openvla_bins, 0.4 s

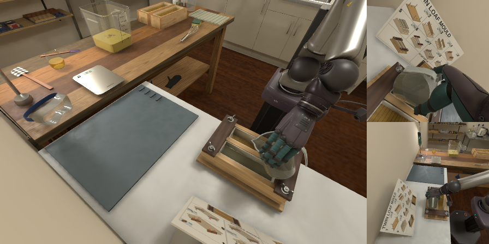R 273 84 518, -23 56 80, -52 62 -59, 84, tips 18 -3 125, 21 97 126, 3 96 126, -13 95 121, -28 91 108. Base. Camera 625, 5 -65 -76

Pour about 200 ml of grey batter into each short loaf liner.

133 124 133 128 128 128 184 128 128 128 128 128 128 128 128 128 128 128 128 128 128 128 128 128 128
